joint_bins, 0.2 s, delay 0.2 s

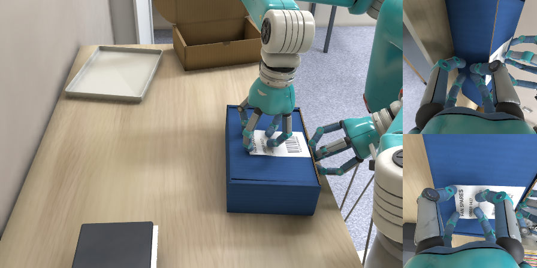R joints 102 32 -75 96 95 -89 -39, 442 -26 86, 9 -2 -100, -56 82 -7, 43, tips 0 -38 124, 21 0 120, 0 18 120, -38 0 123. L joints 91 23 -88 142 -151 107 160, 345 10 48, 76 -26 -60, 63 53 56, 15, tips 0 9 118, 19 0 123, 0 -19 123, -10 0 118. Torso joints 309. Base. Camera 698 552 573, -18 -77 -61, -97 23 0

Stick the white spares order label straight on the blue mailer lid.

128 128 128 128 128 128 129 65 128 128 128 128 128 128 128 128 128 128 128 128 128 128 128 128 128 128 128 77 128 130 128 128 128 128 128 128 128 129 128 127 128 128 128 128
